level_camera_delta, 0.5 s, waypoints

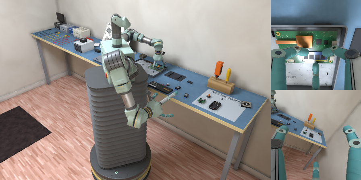R 164 689 975, 71 8 70, 70 4 -71, 142, tips 0 -82 147, 71 41 147, -71 41 147. L 202 942 1876, 3 100 6, 98 -2 -19, 39, tips 0 26 132, 24 -14 133, -24 -14 133. Base. Camera 1788, 0 53 85, 100 1 0

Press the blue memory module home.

R499500500 L495495499497500502484t500494500i491505500m508505500 B500500500
